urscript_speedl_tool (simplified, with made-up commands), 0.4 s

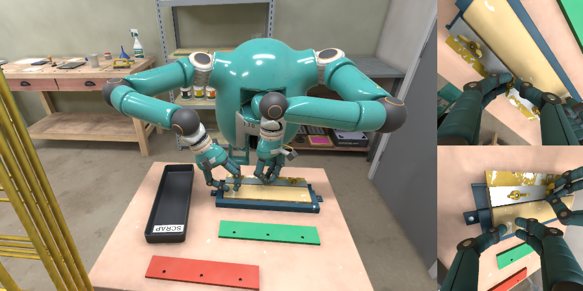R 15 475 526, 47 88 -7, 88 -47 -10, 12, tips 0 -14 144, 12 16 146, -12 16 146. L 131 476 560, 1 100 0, -77 1 -64, 4, tips 0 12 145, 12 -5 144, -12 -12 146. Base. Camera 525, -2 53 85, 100 4 0

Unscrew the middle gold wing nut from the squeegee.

right: speedl(in_tool([0.000, 0.000, 0.000, 0.00, 0.00, 0.00]), a=5)
right: rq_move(213)
right: set_thumb([0.000, -0.006, 0.001])
right: set_index([0.000, 0.000, 0.000])
right: set_middle([0.000, 0.000, 0.000])
left: speedl(in_tool([0.002, -0.100, -0.001, 0.04, -0.01, -0.01]), a=5)
left: rq_move(234)
left: set_thumb([0.000, 0.021, 0.005])
left: set_index([0.000, -0.009, 0.001])
left: set_middle([0.000, -0.021, 0.005])
set_base([0.000, 0.000, 0.000])
